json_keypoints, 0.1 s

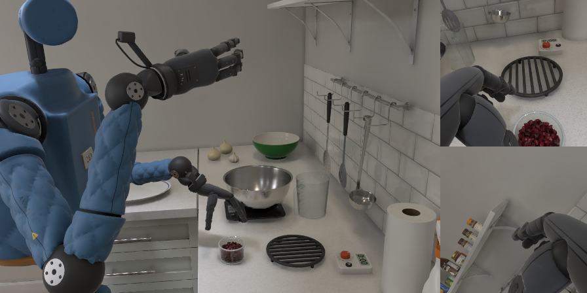R 430 -178 647, 22 96 16, 97 -23 6, 96, tips 17 -13 122, 29 106 124, 6 107 125, -18 107 121. L 461 102 109, 14 -42 -90, -95 -32 0, 96, tips 17 13 122, 29 -105 124, 6 -107 125, -18 -106 121. Camera 418 -1027 702, 3 96 -29, 100 -5 -5
{"right": {"points": [403.0, -293.5, 627.1, 373.3, -164.5, 643.3, 485.9, -191.6, 650.0], "thumb": [16.8, -12.7, 121.9], "index": [29.1, 105.9, 123.5], "middle": [5.6, 107.0, 124.6], "ring": [-18.0, 106.8, 121.1]}, "left": {"points": [444.2, 152.8, 216.6, 406.1, 83.6, 109.1, 516.2, 120.3, 109.2], "thumb": [17.4, 13.2, 121.7], "index": [28.9, -104.6, 124.0], "middle": [5.6, -107.0, 124.6], "ring": [-17.9, -106.4, 120.9]}}

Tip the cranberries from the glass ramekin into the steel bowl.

{"right": {"points": [403.0, -293.6, 627.1, 373.3, -164.6, 643.2, 485.9, -191.7, 650.0]}, "left": {"points": [447.6, 140.5, 191.3, 409.8, 71.5, 83.9, 519.5, 108.1, 84.0], "thumb": [17.2, 13.4, 122.1], "index": [29.5, -106.4, 123.9], "middle": [5.6, -106.7, 124.4], "ring": [-18.2, -106.6, 120.8]}}
